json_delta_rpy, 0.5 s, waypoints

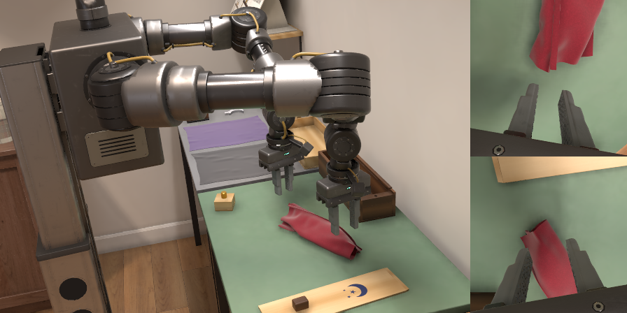R 498 -250 88, 0 0 -100, -99 -14 0, 40. L 442 -3 80, 0 1 -100, -96 -29 0, 24. Base. Camera 41 -1227 749, 20 89 -40, 96 -27 -10

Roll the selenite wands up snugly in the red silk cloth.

{"right": {"position": {"x": -0.1, "y": 0.0, "z": 0.2}}, "left": {"position": {"x": 14.2, "y": -40.3, "z": -8.4}, "rotation": {"roll": 3.8, "pitch": -11.7, "yaw": 6.2}, "grip": 0.14}, "base": {"forward": 0.1, "left": 0.0, "turn_left": 0.0}}
